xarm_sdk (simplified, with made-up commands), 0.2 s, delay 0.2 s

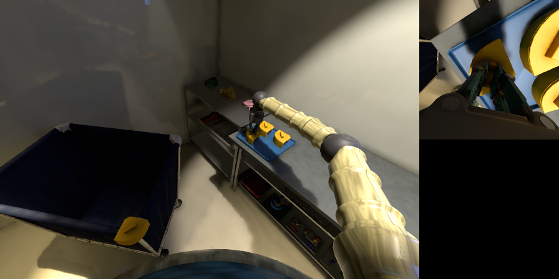R 962 -368 74, 0 0 -100, -21 -98 0, 15. Base. Head -5 42. Camera 134 -8 767, 74 -6 -67, -9 -100 0
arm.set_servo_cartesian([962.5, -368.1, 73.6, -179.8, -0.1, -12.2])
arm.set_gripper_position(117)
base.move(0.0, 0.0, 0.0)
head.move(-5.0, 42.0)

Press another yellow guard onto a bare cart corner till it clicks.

arm.set_servo_cartesian([959.6, -367.9, 138.8, -179.7, -0.7, -12.2])
arm.set_gripper_position(3)
base.move(0.1, 0.0, 0.0)
